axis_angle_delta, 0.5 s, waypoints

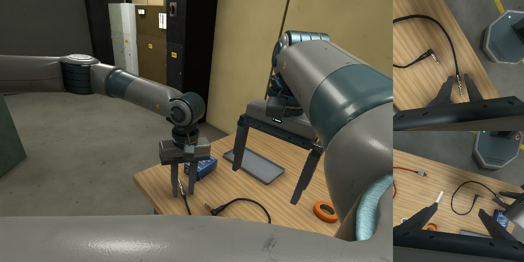R 631 -399 963, 0 0 -100, 0 100 0, 128. L 590 -195 814, 0 0 -100, -85 52 0, 37. Camera 258 -512 1264, 67 57 -48, 67 -74 7

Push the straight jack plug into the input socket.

right position: 0.0 -0.1 0.0; rotation: 0.67 0.74 0.01 0.1; gripper: 9.6
left position: -0.1 0.0 0.1; rotation: 0.10 0.11 0.99 0.5; gripper: 0.0
